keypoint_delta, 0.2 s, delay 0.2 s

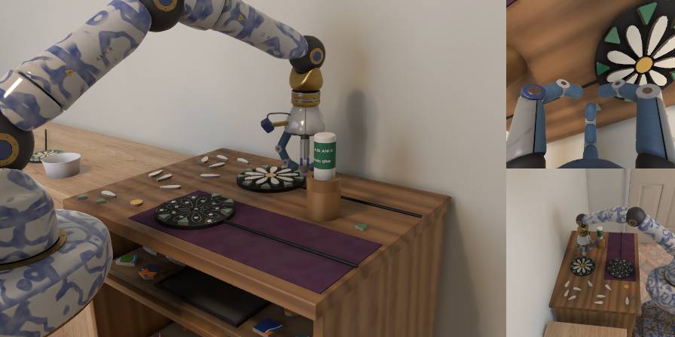R 100 350 1041, -2 100 3, 8 -3 100, 26, tips 0 -21 133, 19 10 132, -18 10 132. Base. Camera 391, -1 31 95, 100 3 0

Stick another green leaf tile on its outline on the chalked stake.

R552521539505501510502499501t500500500i500500500m500499500 B500500500
